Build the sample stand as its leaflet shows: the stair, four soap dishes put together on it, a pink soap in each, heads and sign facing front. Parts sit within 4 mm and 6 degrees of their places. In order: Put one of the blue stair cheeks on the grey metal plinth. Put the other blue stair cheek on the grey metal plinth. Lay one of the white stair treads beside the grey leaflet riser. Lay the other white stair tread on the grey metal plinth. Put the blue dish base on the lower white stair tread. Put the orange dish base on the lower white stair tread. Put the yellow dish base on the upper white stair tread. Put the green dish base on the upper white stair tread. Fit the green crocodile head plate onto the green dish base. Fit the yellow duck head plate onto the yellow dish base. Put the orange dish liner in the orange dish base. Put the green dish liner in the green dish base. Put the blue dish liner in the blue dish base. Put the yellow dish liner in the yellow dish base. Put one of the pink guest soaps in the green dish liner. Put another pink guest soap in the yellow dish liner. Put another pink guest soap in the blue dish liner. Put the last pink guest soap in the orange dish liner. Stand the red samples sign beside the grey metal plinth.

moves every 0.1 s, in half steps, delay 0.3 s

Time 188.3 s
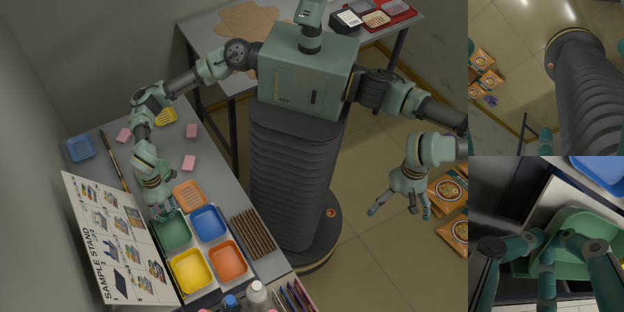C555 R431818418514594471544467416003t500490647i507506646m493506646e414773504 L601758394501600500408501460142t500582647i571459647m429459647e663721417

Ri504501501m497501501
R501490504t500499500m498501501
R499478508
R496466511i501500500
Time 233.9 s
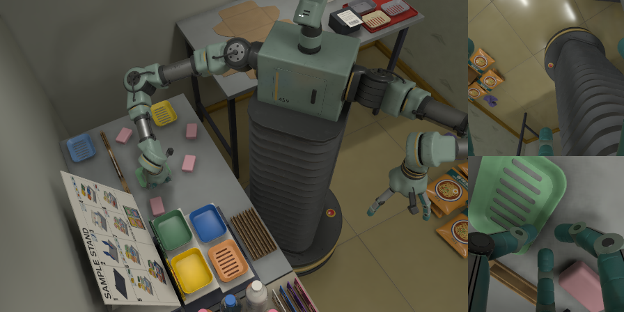C555 R414843469487596526544529415022t500481646i516509647m483509646e409762519 L601758394501600500408501460142t500582647i571459647m429459647e663721417

R497526510
hold
hold
hold
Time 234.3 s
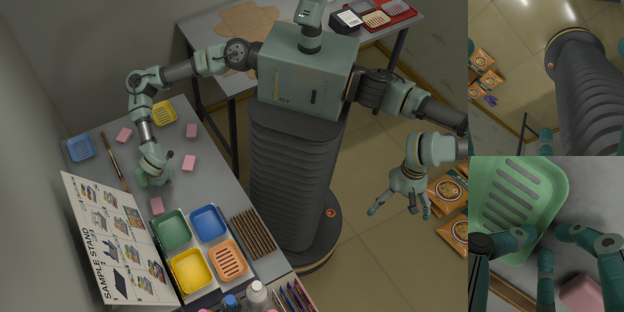C555 R413849471487596526544529415022t500481646i516509647m483509646e410765519 L601758394501600500408501460142t500582647i571459647m429459647e663721417

hold
Rt500505500i496497500m504498500
hold
Rt500505500i495497500m504498500
Rt500505500i495498500m504498500
Rt500505500i495498500m504498500
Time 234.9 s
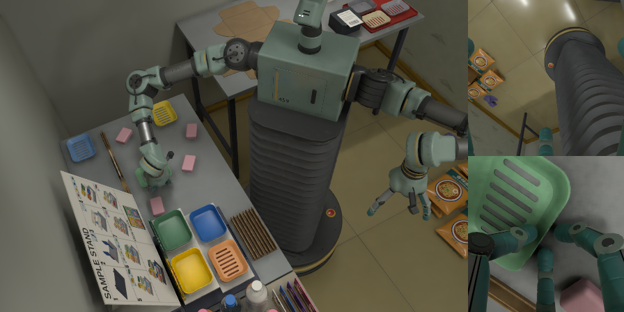C555 R413850471487596526544529415018t500483646i515508647m485508646e410765519 L601758394501600500408501460142t500582647i571459647m429459647e663721417

Rt500499500i495497500m504498500
Rt500499500i495496500m505497500
Ri494496499m505497500
Ri498498499m505497500
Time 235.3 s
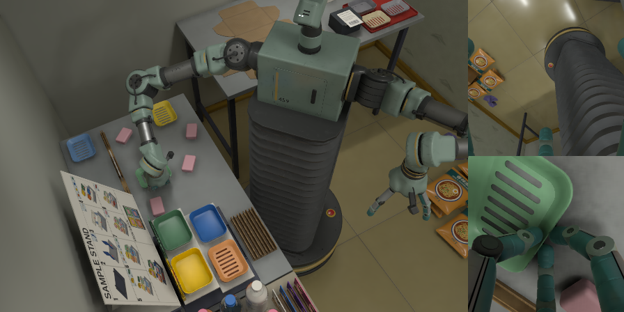C555 R413850471487596526544529415009t500488647i510506647m489507647e410765519 L601758394501600500408501460142t500582647i571459647m429459647e663721417

Rt500504498i495497497m504498498
Rt500511495i488492492m511494492
Rt500516492i480488486m517490487
R501488502500498500500t500517490i479487484m519489485
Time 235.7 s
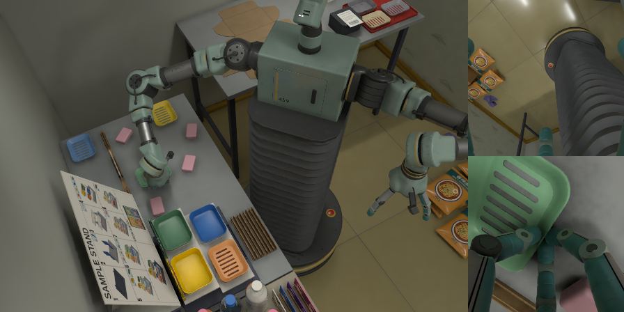C555 R413850471487596526544529415005t500485647i507504648m493504648e410765519 L601758394501600500408501460142t500582647i571459647m429459647e663721417

R501468502497496500500t500517491i479488484
R509446498496486498500
R521428494497474500500
R542416486499460498500
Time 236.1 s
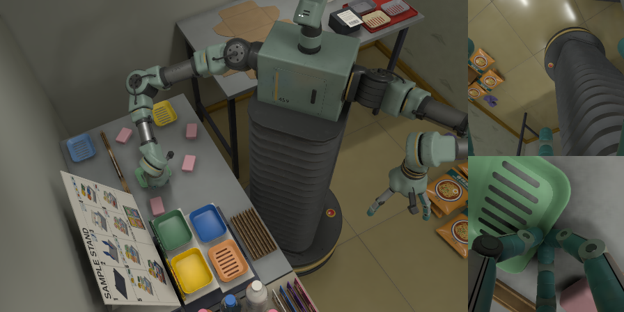C555 R413849471487596526545529416000t500488646i505503647m494503646e410765520 L601758394501600500408501460142t500582647i571459647m429459647e663721417

R562408473500448500500
R580404460500440500500
R589406448500436500500
R590410437500434500500
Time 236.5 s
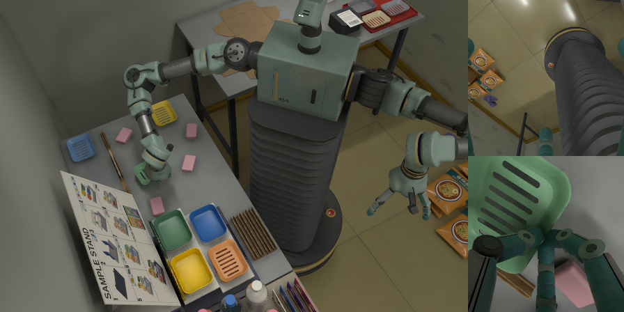C555 R417839469484596522557527423000t500488646i505503647m494503646e409761521 L600758395501600500408501460142t500582647i571459647m429459647e663721417

R587416429501434502500
R582420420501434502500
R578424411501434502500
R571428401502432499500
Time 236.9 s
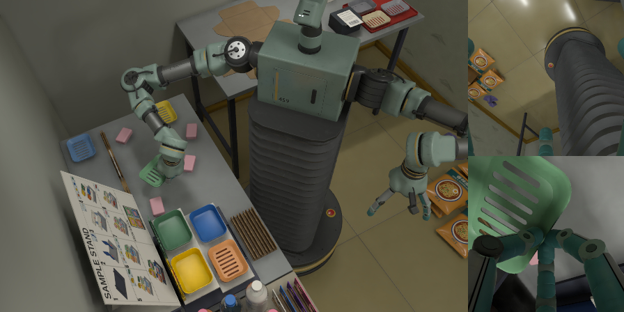C555 R432823459476596513583527451000t500488646i505503647m494503646e408758510 L601758394501600500408501460142t500582647i571459647m429459647e663721417

R563434394502432499500
R553440387500434500500e536496395
R543448382500434500500e540508404
R532462383500438500500
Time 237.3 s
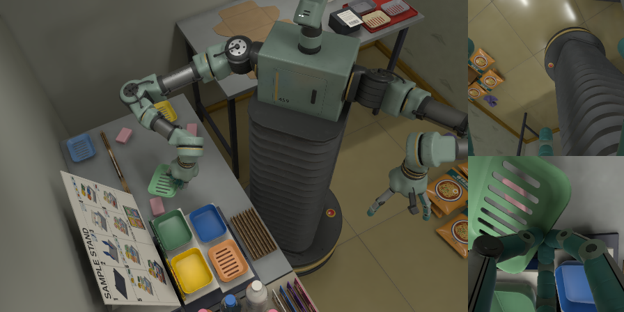C555 R444811443473596504595528486000t500488646i505503647m494503646e412755492 L601758394501600500408501460142t500582647i571459647m429459647e663721417

R520474387500442500500
R509492403497450500500
R501506419497458500500
R497520442497466500500
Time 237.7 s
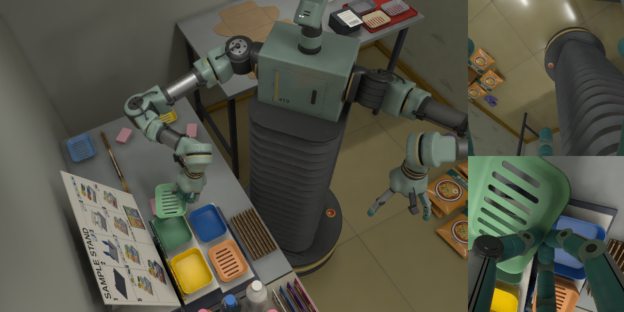C555 R449805426473596496595527516000t500488646i505503647m494503646e416755480 L601758394501600500408501460142t500582647i571459647m429459647e663721417

R495530464498472501500e530564493
R497528482498480501500
R498518494
hold
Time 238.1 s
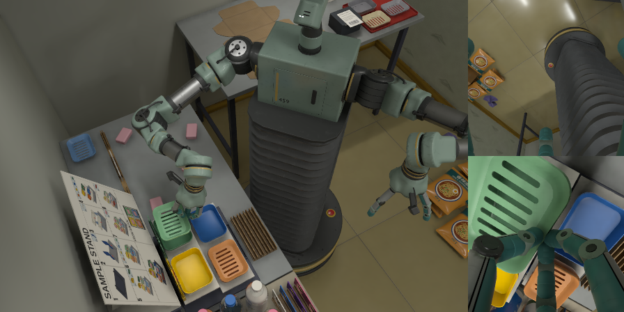C555 R450807411475596489588527539000t500488646i505503647m494503646e423764473 L601758394501600500408501460142t500582647i571459647m429459647e663721417

hold
hold
hold
hold
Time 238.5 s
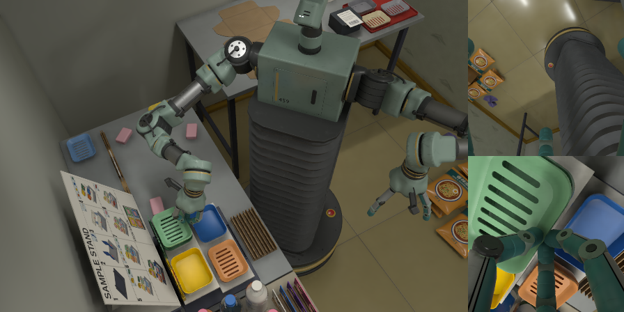C555 R450809410475596487586528544000t500488646i505503647m494503646e425768474 L601758394501600500408501460142t500582647i571459647m429459647e663721417

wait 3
R496502505506500495500
R496508505513500490500
R496516505513500490500
R498520504
R500516503
R500508503
